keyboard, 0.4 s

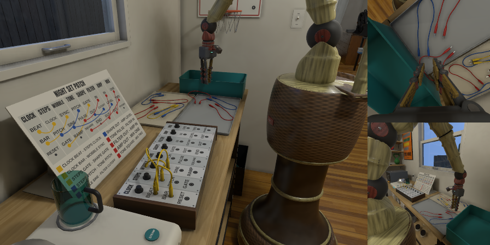R 128 360 1339, 1 100 -1, -75 0 -66, 24. Base. Camera 1318, 0 42 91, 100 0 0

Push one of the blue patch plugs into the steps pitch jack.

> f30 w1
